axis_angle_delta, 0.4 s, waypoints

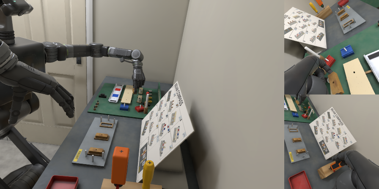R 520 -341 328, -1 0 -100, 63 78 0, 96, tips 15 -12 123, 21 106 124, 4 106 125, -13 107 122, -28 104 102. L 505 425 87, 0 0 -100, -48 88 0, 31, tips 15 -15 124, 16 -78 126, 7 -43 66, -9 -40 59, -21 -40 53. Base. Camera 846 -651 593, -23 87 -43, 94 31 11

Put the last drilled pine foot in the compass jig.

right position: 0.0 0.0 0.0; rotation: 0.76 -0.02 -0.65 0.9; thumb: 0.0 0.0 0.0
left position: -0.7 -9.7 1.8; rotation: 0.01 0.00 1.00 21.3; gripper: 1.6; thumb: 0.2 -2.4 -0.5; index: 0.2 2.4 -0.5; middle: 0.0 -0.1 -0.4; ring: -0.1 -0.2 -0.3; little: 0.0 -0.1 -0.1
base: 0.0 0.0 0.0
